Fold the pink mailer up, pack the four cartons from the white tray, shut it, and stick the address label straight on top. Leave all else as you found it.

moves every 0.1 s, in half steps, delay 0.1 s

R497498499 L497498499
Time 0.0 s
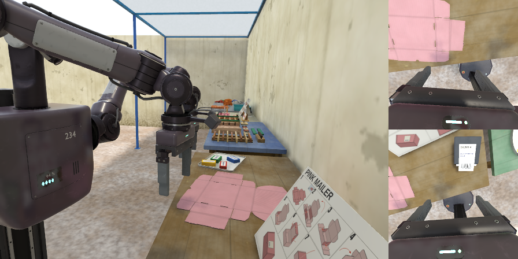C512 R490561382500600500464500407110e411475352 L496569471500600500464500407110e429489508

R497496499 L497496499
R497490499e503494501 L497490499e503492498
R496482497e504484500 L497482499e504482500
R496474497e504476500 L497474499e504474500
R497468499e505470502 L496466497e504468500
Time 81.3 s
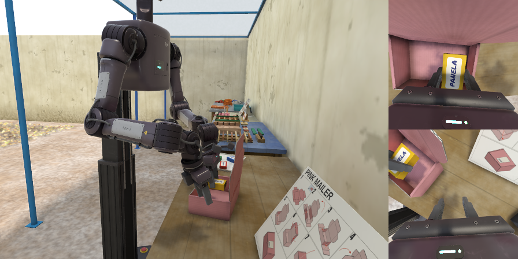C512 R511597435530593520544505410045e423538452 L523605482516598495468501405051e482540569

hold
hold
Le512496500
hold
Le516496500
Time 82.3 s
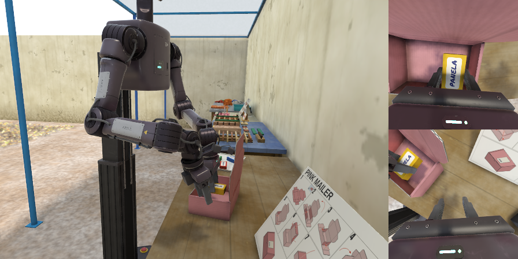C512 R511597435530593520544505410045e423538452 L523614482516599495467500405051e487538568

L497564504
L498558501e513490474
L499538503e517490477
L499520503e512492484
L499510503e508494489
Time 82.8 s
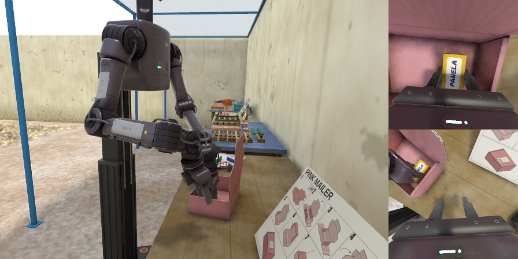C512 R511597435530593520544505410045e423538452 L524628482516599494467500405051e490536564

L497506504500502500510e507496492
L497506504500502500507
L497506504500500500500
hold
hold
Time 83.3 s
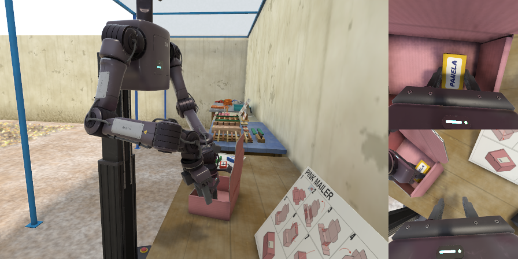C512 R511597435530593520544505410045e423538452 L524630482516599494467500406058e491535563

hold
hold
hold
hold
hold
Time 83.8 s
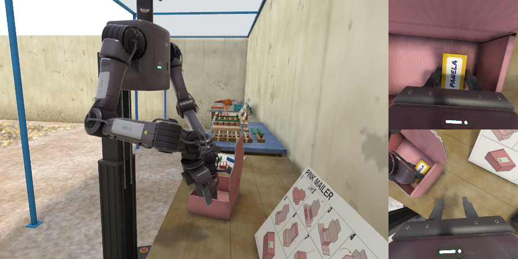C512 R511597435530593520544505410045e423538452 L523630482516599494467500406058e491535563

hold
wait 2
L499496503
hold
hold
L496458505
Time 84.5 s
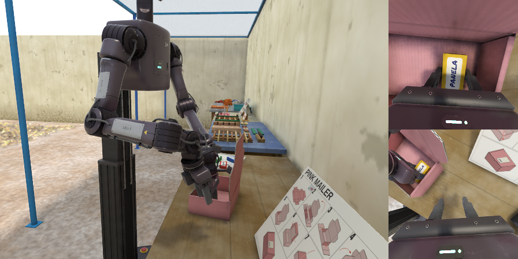C512 R511597435530593520544505410045e423538452 L524630482516598494467500406058e491535563

L491418505
L491406505
L492412514500498500500
L503440546500490500500
L513470582500480500503
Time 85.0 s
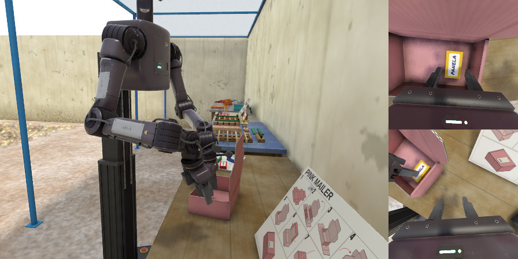C512 R511597435530593520544505410045e423538452 L522611484516598494468500405058e488538571

L517486600500476500500
L516488603500476500500
L515488601500476500500
L515488601500476500500
L514490600502476499500
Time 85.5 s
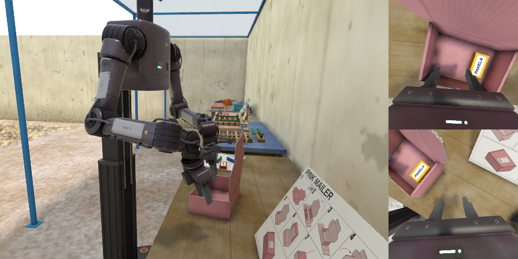C512 R511597435530593520544505410045e423538452 L526606509517598497488499401061e479541591

L513492601502474499504
L513494601500474500500
L511494602500474500500
L509496603500474500500
L509498603500474500503e455488530
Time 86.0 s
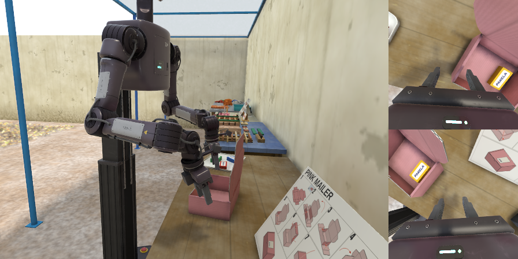C512 R511597435530593520544505410045e423538452 L530604536517598502512499401065e466539606

L509500603502472499500e458488523
L511502602502472499500e454488512
L509506598500472500500e453490501
L510508600500470500500
L510508600502470499500
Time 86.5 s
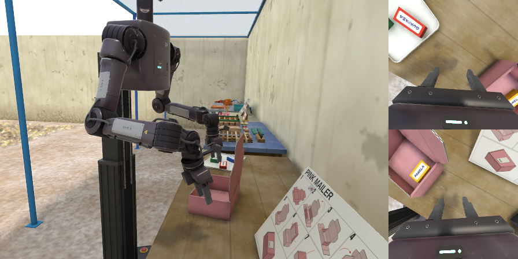C512 R511597435530593520544505410045e423538452 L533604564516599506538499407068e452536611

L513510601503470501500
L514512600500468500500
L513514598500468500500
L512516599502470499500
L513516598502470499500
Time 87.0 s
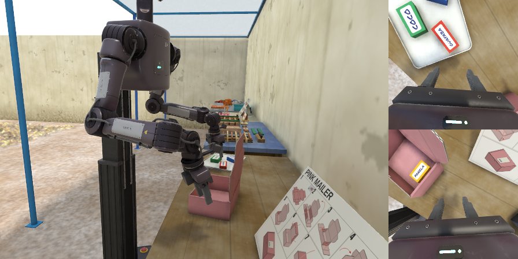C512 R511597435530593520544505410045e423538452 L536608592513599510563500423068e444536605

L512516599500468500500e519510489
L512518599500468500500e527508494
L510518600502470499500
L509520598502470499500
L507520599500470500500
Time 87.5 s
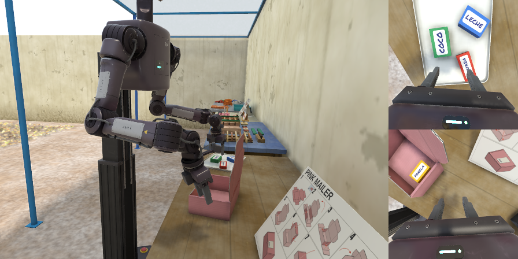C512 R511597435530593520544505410045e423538452 L540613619509599514583500445068e449538601

L505518591500472500500
L503510555502484499500
L501500518502494499500
hold
L497498499
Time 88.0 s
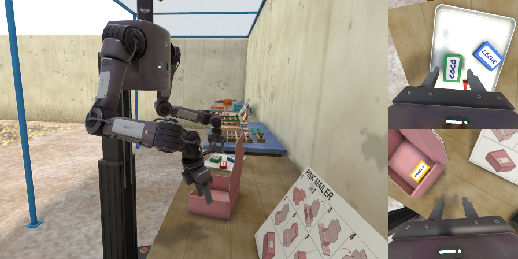C512 R511597435530593520544505410045e423538452 L541617637507599516593500462068e456539602

hold
L498502501
L498516501
L498534501
L500540500
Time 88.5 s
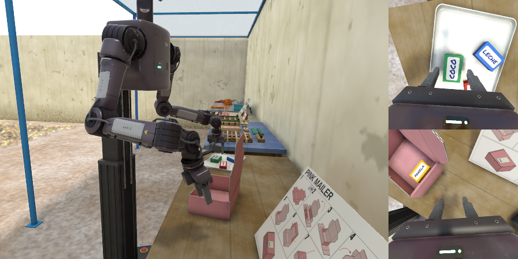C512 R511597435530593520544505410045e423538452 L541618637507598516592500462068e456539603

L500538500
L499536498
L497528499
L497516499
hold
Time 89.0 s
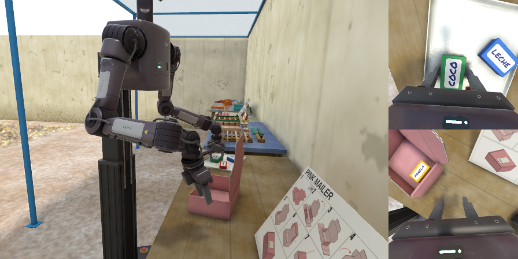C512 R511597435530593520544505410045e423538452 L541629637507598516592500462068e459539606

hold
L498498501500500500497
L498498501500500500496
hold
hold
hold
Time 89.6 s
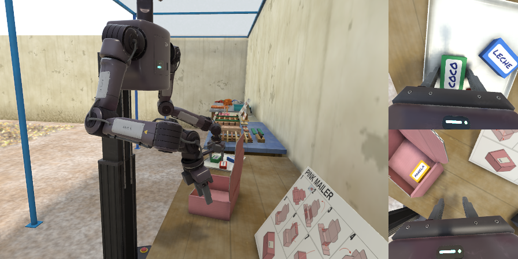C512 R511597435530593520544505410045e423538452 L541629637507598516592500462064e459539606

L497498499500500500497
hold
L497500499500500500497
hold
L500498500500500500497
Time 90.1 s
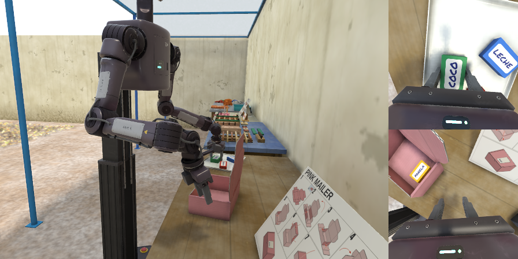C512 R511597435530593520544505410045e423538452 L541630637506598516592500462058e459539606

L500498500
L498498501500500500497
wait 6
L496500497
hold
hold
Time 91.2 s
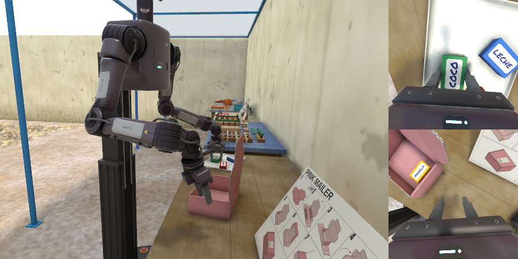C512 R511597435530593520544505410045e423538452 L541629637506598516592500462054e459539606

hold
L497478499
L497454499e486500499
L501432502
L500420496499504498500
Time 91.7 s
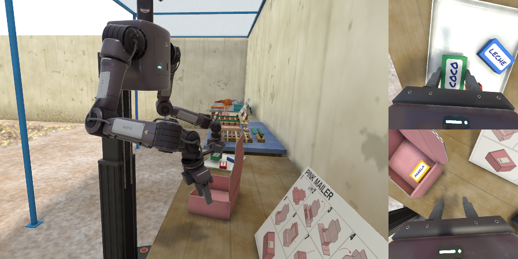C512 R511597435530593520544505410045e423538452 L541623637506598516592500462054e457539605

L489430463500514500500
L479446429500524500500
L476454412500530500500
L477458410500532500500
L479464409500534500500
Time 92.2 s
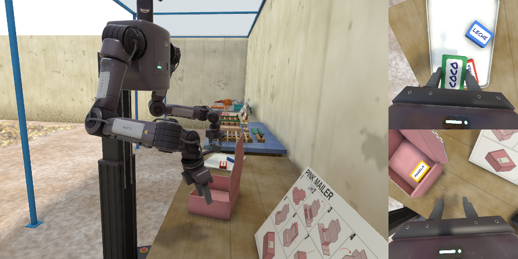C512 R511597435530593520544505410045e423538452 L537606621510598515583500445054e448539598

L481470408500534500500
L482478407498534501500
L487484407498536501500
L489488406500536500500
L490492405500534500500
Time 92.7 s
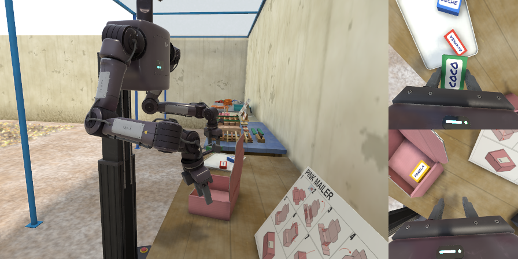C512 R511597435530593520544505410045e423538452 L533600595514598511560500420054e439536599

L492496404498534501500
L494496403497534499500
L496496402499534498500
L495496400500534500500
L495496400498532501500
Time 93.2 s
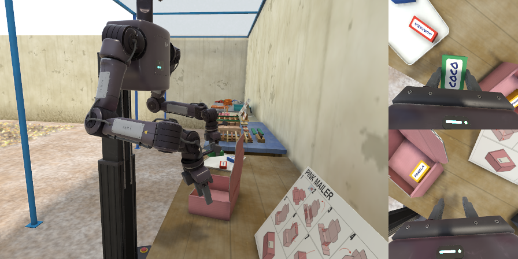C512 R511597435530593520544505410045e423538452 L532599568517598506531500405054e445535609

L496496402498532501500
L497498401500532500500
L499500400500532500500
L498502402497532499500
L497506401497532499500e563512458
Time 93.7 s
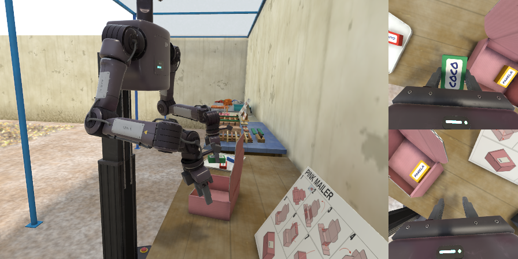C512 R511597435530593520544505410045e423538452 L531599537517598500498500400054e464539605

L500512402498530501500
L503516402498530501500
L500520402498532501500
L500518410499530498500
L500510447499518498500
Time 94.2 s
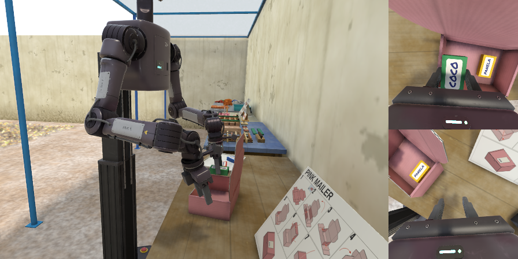C512 R511597435530593520544505410045e423538452 L532604512516599495471500404054e478541593

hold
L497498504
hold
hold
hold
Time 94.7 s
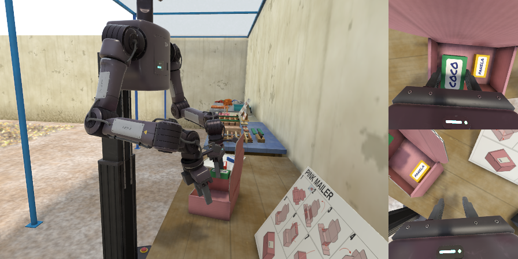C512 R511597435530593520544505410045e423538452 L532604508517598494467500406054e482541589

hold
L502498503
L500498504
hold
hold
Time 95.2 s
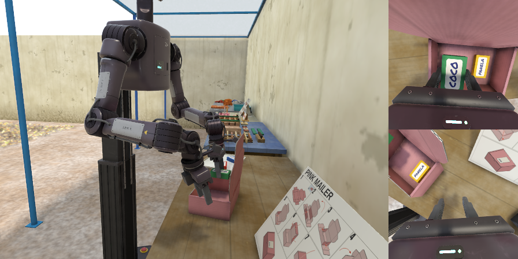C512 R511597435530593520544505410045e423538452 L532605508516598494467500406054e482541589

hold
L499528503
L499556503
L500566504
L501564502
L498564501
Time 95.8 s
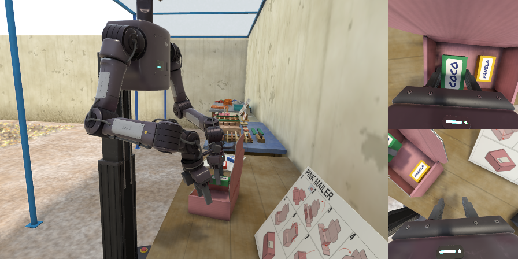C512 R511597435530593520544505410045e423538452 L533615508516598494467500406054e486540589

L497560502
L498544501
L498524501
L498510501
L497508504500502500507
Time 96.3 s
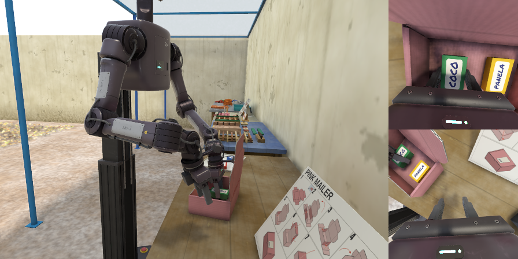C512 R511597435530593520544505410045e423538452 L533629508516598494467500406054e489539586

hold
hold
hold
hold
hold
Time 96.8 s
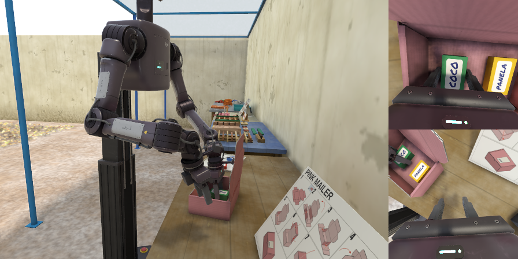C512 R511597435530593520544505410045e423538452 L532630508516598494466500406061e489539586

L499498503
hold
hold
L495460503
L491420505e487502526
L490406506e480504522
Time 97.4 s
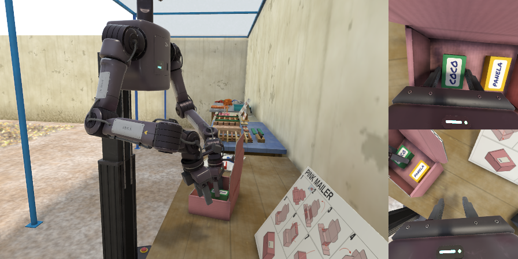C512 R511597435530593520544505410045e423538452 L532621508516598494466500406061e488539589

L490410510500502500500
L497426531500514500500
L504442557500530500497
L508456571501538502500
L509464577501538502500
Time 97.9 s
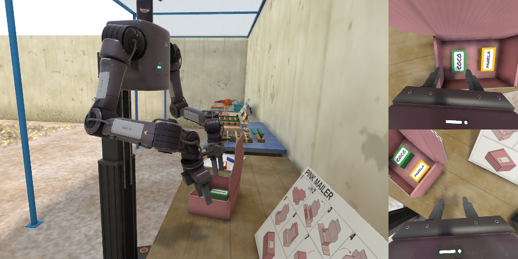C512 R511597435530593520544505410045e423538452 L532604517515598491452499412061e480540595

L512474583500536500500
L514484586502536499500e478498519
L516496590502538499500e497494527
L518506593500538500500e507488542
L518516598501536502497
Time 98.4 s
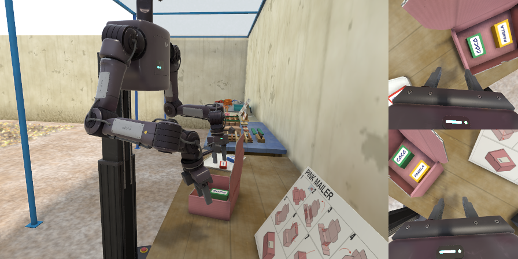C512 R511597435530593520544505410045e423538452 L535599540512598486424500435058e471540602

L519522599501536502500
L520526601500536500500
L518528602500538500500
L518526602500538500500
L517526600500536500500
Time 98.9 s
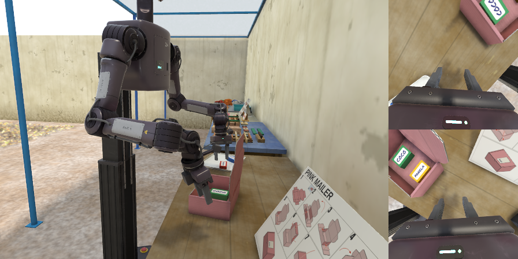C512 R511597435530593520544505410045e423538452 L541606567505599484406499466055e475533620

L519526599500536500500
L518526598500536500500
L518524598499538498500
L518524598501538497500e523476521
L518524598502538499500
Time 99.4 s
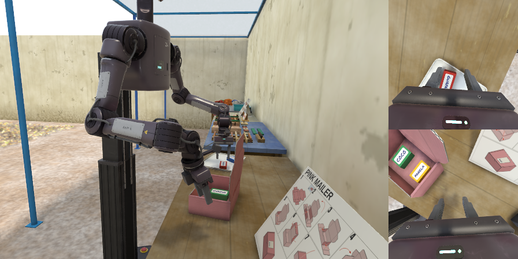C512 R511597435530593520544505410045e423538452 L546613595499598482400499501055e480523632

L515522592500534500500
L510510559500520500500
hold
L496498497502502499500
hold
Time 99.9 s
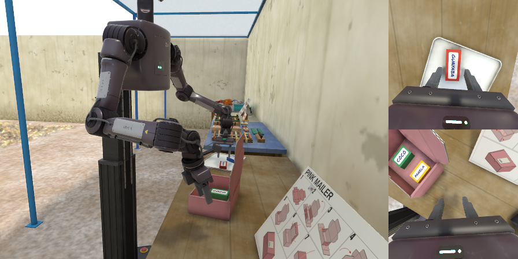C512 R511597435530593519544505410045e423538452 L549617611496598483402499520055e485519635

L496502497
L498516497500498500500
L499532494
L499540494500498500500
L498540497
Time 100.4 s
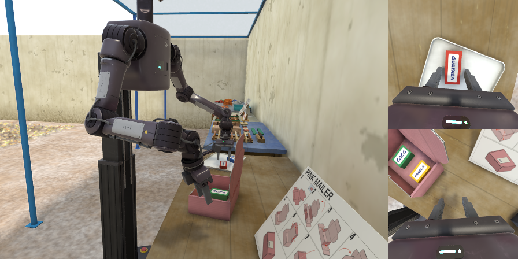C512 R511597435530593520544505410045e423538452 L549622610496598483402499520055e486520633

L499536498
L497528499
L497514499
hold
L498498501
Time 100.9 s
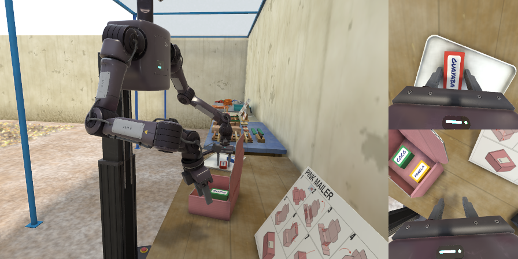C512 R511597435530593520544505410045e423538452 L549630609496598483402499520055e488523629

L498498501500500500497
L498498501500500500496
hold
hold
L497498499500500500497
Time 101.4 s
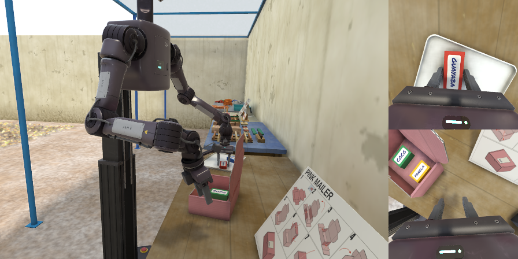C512 R511597435530593520544505410045e423538452 L549630609496598483402499520051e488523629

hold
L499498498499500498497
hold
L497498499500500500497
hold
hold
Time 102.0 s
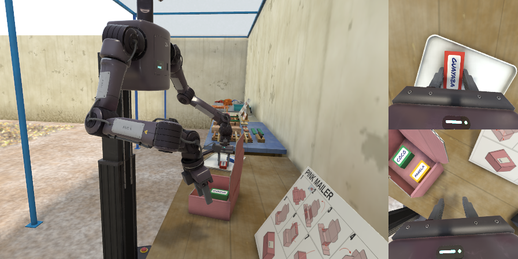C512 R511597435530593520544505410045e423538452 L549630609496598483402500520044e488523629

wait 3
L496498497
hold
L496498497
hold
hold
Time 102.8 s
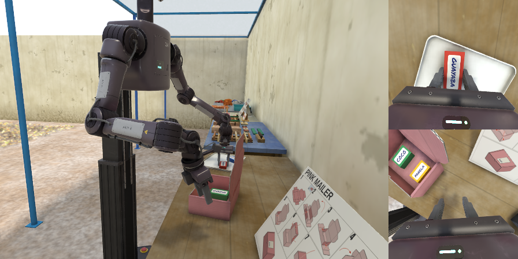C512 R511597435530593520544505410045e423538452 L549630609496598483402499520044e488523629

L497478499
L497454499
L498430501
L494420497502498499500
L477430467500488500500e468492520
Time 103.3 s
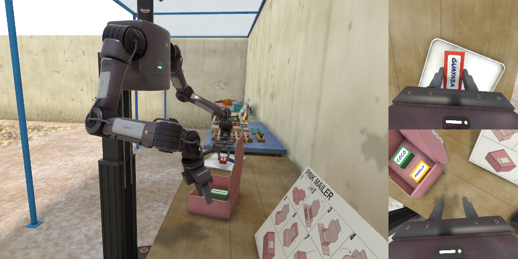C512 R511597435530593520544505410045e423538452 L549616609497599483402500519044e484518636

L460448436500476500500
L453456419500470500500
L454460413500470500500
L459468410500470500500
L465474408498468501500
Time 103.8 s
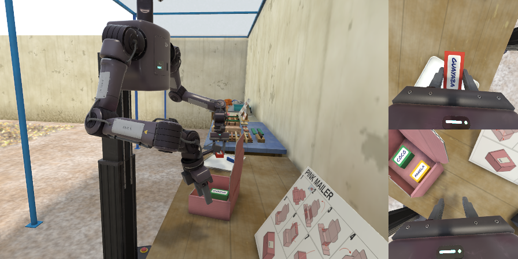C512 R511597435530593520544505410045e423538452 L539605590501599483400500496044e475520636

L471482406498468501500e484536459
L476488403500468500500
L481492401500468500500
L487494399500470500500
L489494398498470501500
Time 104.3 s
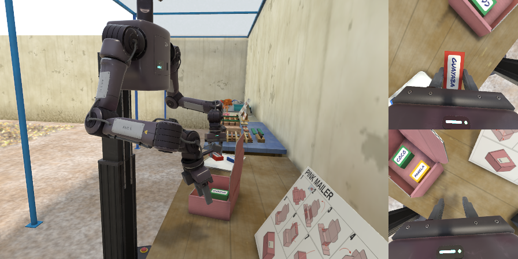C512 R511597435530593520544505410045e423538452 L532602564506599484406500466044e471530625

L492492399498470501500
L492492399500470500500e500534422
L491490402499470498500e497528421
L488486401499468498500e500522429
L488486401500468500500
